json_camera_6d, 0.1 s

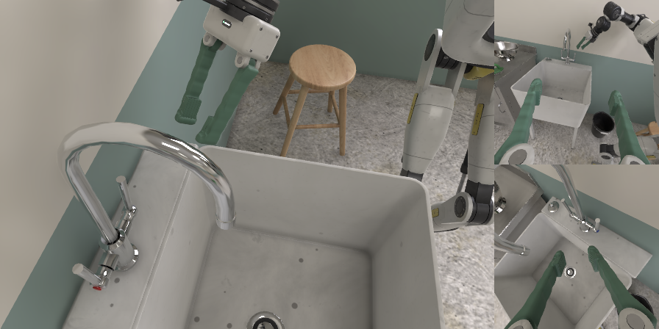R -69 -58 532, -43 83 34, -59 -55 59, 43. L 648 -57 404, -97 8 22, 8 -78 62, 124. Camera 940, 2 -60 -80
{"right": {"position": [-0.069, -0.058, 0.532], "rotation": [-0.679, -0.051, -0.733, -0.593, -0.550, 0.588], "gripper": 0.043}, "left": {"position": [0.648, -0.057, 0.404], "rotation": [-0.223, -0.616, -0.756, 0.078, -0.784, 0.616], "gripper": 0.124}}

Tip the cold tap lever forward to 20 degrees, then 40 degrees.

{"right": {"position": [-0.078, -0.054, 0.534], "rotation": [-0.710, -0.088, -0.699, -0.535, -0.577, 0.617], "gripper": 0.043}, "left": {"position": [0.648, -0.056, 0.404], "rotation": [-0.222, -0.616, -0.756, 0.078, -0.784, 0.616], "gripper": 0.124}}
